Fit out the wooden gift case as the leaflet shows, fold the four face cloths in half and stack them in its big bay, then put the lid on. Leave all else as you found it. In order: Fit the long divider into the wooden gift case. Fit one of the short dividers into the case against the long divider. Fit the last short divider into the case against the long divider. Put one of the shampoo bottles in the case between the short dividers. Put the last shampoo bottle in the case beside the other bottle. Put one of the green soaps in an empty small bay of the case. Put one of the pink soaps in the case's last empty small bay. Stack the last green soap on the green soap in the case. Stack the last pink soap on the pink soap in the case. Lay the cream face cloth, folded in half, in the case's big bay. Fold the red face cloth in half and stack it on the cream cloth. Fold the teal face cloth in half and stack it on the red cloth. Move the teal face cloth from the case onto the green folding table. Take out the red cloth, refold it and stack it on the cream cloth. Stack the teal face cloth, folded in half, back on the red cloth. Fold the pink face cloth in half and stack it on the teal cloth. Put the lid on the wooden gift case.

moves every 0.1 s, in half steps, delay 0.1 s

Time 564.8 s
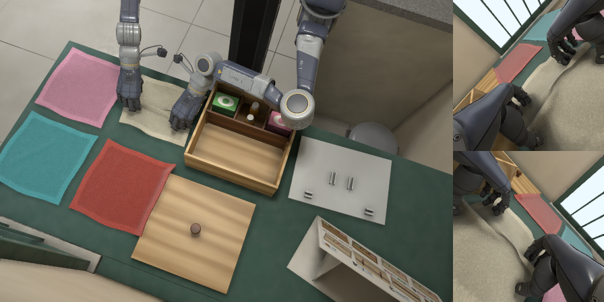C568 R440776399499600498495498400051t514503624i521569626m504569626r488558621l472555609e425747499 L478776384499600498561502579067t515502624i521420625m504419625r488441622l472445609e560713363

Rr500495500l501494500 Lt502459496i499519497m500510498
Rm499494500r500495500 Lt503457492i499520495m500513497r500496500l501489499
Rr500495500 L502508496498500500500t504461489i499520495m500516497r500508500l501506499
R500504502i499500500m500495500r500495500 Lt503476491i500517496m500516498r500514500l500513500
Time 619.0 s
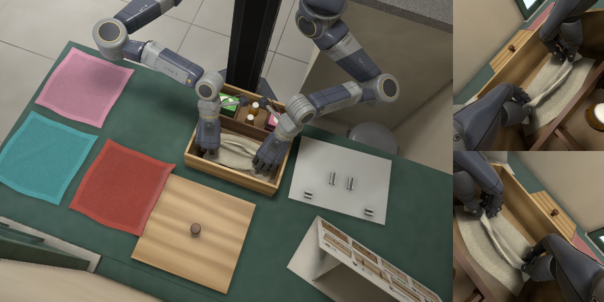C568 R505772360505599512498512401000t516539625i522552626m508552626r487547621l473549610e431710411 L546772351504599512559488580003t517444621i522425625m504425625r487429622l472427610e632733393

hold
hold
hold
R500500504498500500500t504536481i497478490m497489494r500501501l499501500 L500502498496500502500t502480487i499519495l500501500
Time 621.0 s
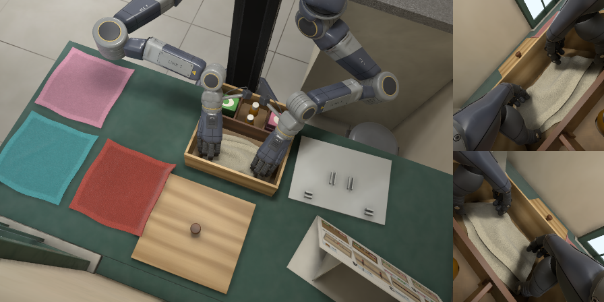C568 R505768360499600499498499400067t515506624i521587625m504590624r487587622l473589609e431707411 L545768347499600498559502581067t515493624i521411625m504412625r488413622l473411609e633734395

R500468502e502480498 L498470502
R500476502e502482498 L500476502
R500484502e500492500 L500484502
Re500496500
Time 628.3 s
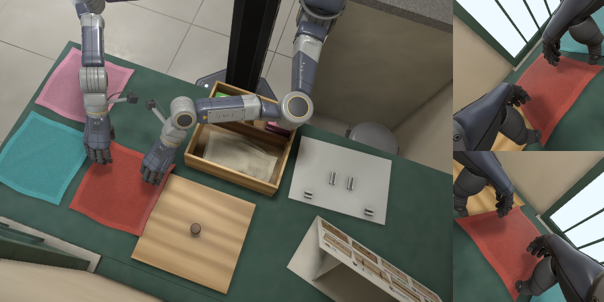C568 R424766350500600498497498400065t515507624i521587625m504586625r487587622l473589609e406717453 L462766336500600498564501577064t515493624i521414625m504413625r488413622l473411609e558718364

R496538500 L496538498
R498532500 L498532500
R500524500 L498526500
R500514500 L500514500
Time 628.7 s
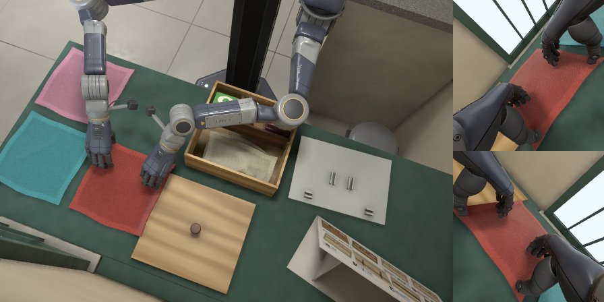C568 R423773349500600498497498400065t515507624i521587625m504586625r487587622l473589609e407721453 L461774335500600498564501576064t515493624i521414625m504413625r488413622l473411609e557722365

hold
hold
R504496502
hold
hold
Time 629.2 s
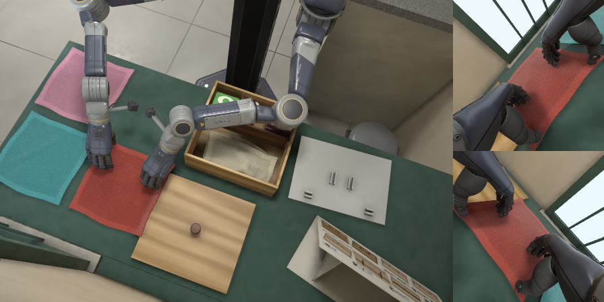C568 R423774349500600498497498400065t515507624i521587625m504586625r487587622l473589609e407721453 L461774335500600498564501576064t515493624i521414625m504413625r488413622l473411609e557722366

L504498500
R504496500
hold
L504498502
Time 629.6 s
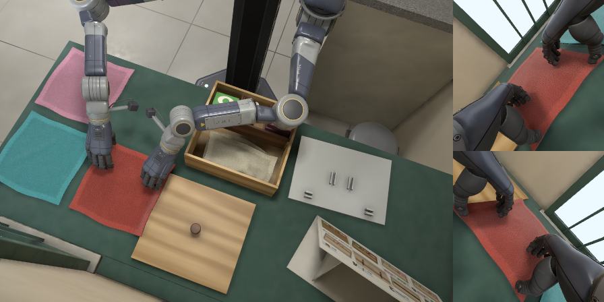C568 R423774349500600498497498400065t515507624i521587625m504586625r487587622l473589609e407721453 L461774335500600498565501576064t515493624i521414625m504413625r488413622l473411609e557722365

hold
hold
R502502502 L502504500
R504510502 L500512498
R504516502 L500516498
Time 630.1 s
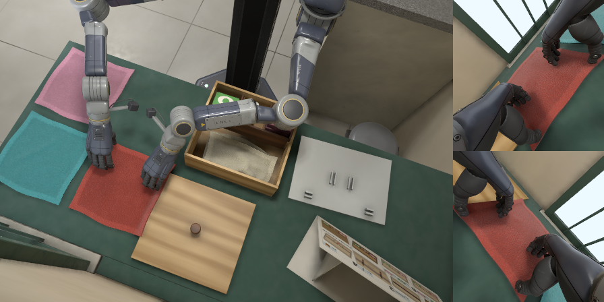C568 R423775349500600498497498400065t515507624i521587625m504586625r487587622l473589609e407722453 L461775335500600498565501576064t515493624i521414625m504413625r488413622l473411609e557723366

L502512500
L502508500
R502500502
R502502500
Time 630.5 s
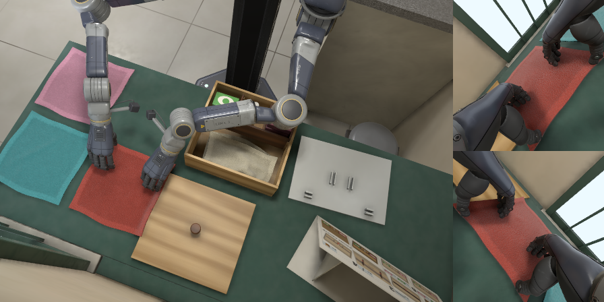C568 R424776349500600498497498400064t515507624i521587625m504586625r487587622l473589609e407723453 L461777335500600498565502576065t515494624i521414625m504414625r488413622l473411609e556723366

R500504500
R502504500 Li500499500m500499501
R502504500 Lt501498501
Rt501500500
Rm500501500
Rt501505500i500495500m500495500r500496500l500494500 L504506500t500496500i500504500m500505500r500505500l500505500
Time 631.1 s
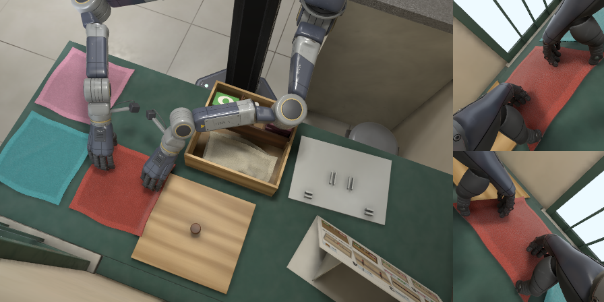C568 R424776349500600498497498400065t515507624i521587625m504586625r487587622l473589609e408723453 L461776335500600498565502576064t515493625i521414625m504414626r488413622l473411609e556723366

R502506500 Lt500497500
Rt500506500i500495500r500496500l500494500 L502504500i500505500r500505500l500505500
R502504502t500501500i500495500m500495500r500495500l500494500 Li500505500m500505500r500505500l500505500
Ri500495500m500495500r500495500l500494500 Li500505500m500505500r500505500l500505500
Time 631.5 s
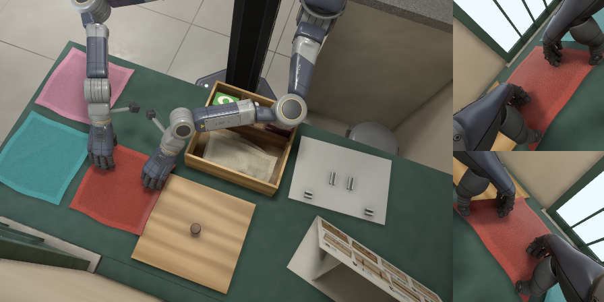C568 R424776349500600498497498400060t514507624i521583625m504582625r487582622l473581609e408723453 L460776335500600498565502576061t514493625i521418625m504417626r488419622l473418609e556723366

Ri500495500m500495500r500495500l500494500 L504506500t501501500i500505500m500506500r500505500l500505500
Ri500495500m500495500r500495500l500494500 Li500505500r500505500l500505500
R500506502i500495500m500495500r500494500l500494500 Li500505500m500506500r500505500l500505500
Ri500495500m500495500r500494500l500495500 Li500505500m500506500r500505500l500505500
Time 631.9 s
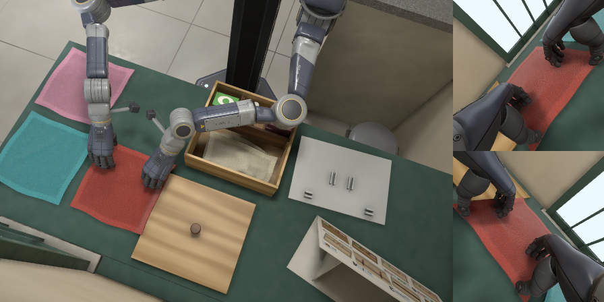C568 R424776349500600498497498400057t514506624i521578625m504578625r487576622l473573609e408723453 L460776335500600498565502576058t515494625i521422626m504421626r488425622l473424609e556723366

Ri500495500m500495500r500494500l500495500 Li500506500m500506500r500505500l500505500
Ri500495500m500495500r500494500l500495500 Li500506500m500506500r500505500l500505500
Ri500494500m500495500r500494500l500495500 Li500506500m500506500r500505500l500505500
Ri500494500m500495500r500494500l500496500 Li500507500m500507500r500506500l500505500
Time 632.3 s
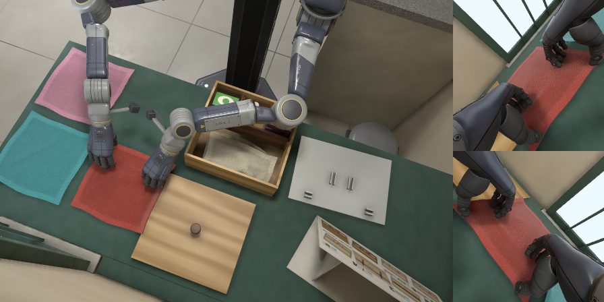C568 R424776349500600498497498400054t514505624i521575626m504574626r487568622l473567609e408723453 L460776335500600498565502576053t515495625i521427626m504426626r488431622l473430609e556723366

Ri500494500m500494500r500494500l500495500 Li500507500m500507499r500506500l500505500
Ri499493499r500494500l500496500 Li500507500m500507499r500506500l500505500
Ri499492499m499494499r500494499l500496500 L506508503i500508499m500507499r500506500l500505500
Rm499494499r500494499l500496500 Li500509499m500506500r500506499l500505500
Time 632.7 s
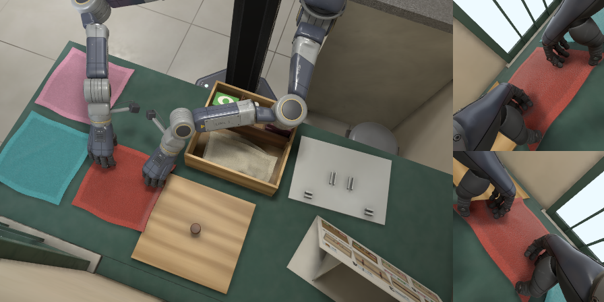C568 R424776349500600497497497400050t514505624i521570626m504571626r487561622l473562609e408723453 L460776335499600498565502576047t514495625i521432626m504433626r488437622l473437609e557723366

Ri500494500m500494500r500494500l500496500 Li500509499m500506500r500507499l500505500
Ri500494500m500495500r500495500l500495500 Lm500506500r500507499l500505500
R500506504i500493500m500494500r500495500l500495500 Li499508500m500506500l500505500
Ri500492499m500494499r500495500l500495500 Li499508500m500506500r500506500l500505500
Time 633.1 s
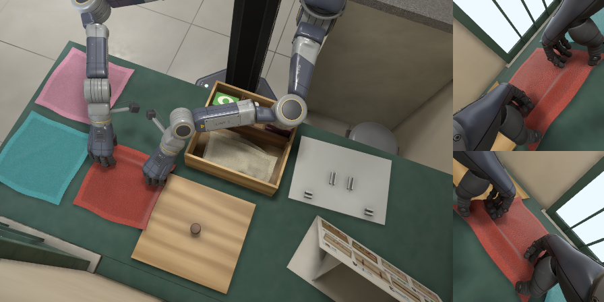C568 R424776349500600497497497400045t514506624i521566626m504566626r487554622l472556609e408723453 L460776335499600498565502576041t514495625i522438627m504439626r488443622l473443609e556723366

Ri500497499m500493499r500495500l500495500 Li499509499m500506500r500506500l500505500
Rm500494499r500495500l500495500 Lt501500500i500505498m500507499r500506500l500505500
Rm500494500r500496500 Lm500507499r500507499l500505500
Rm500495500 Lm500506499
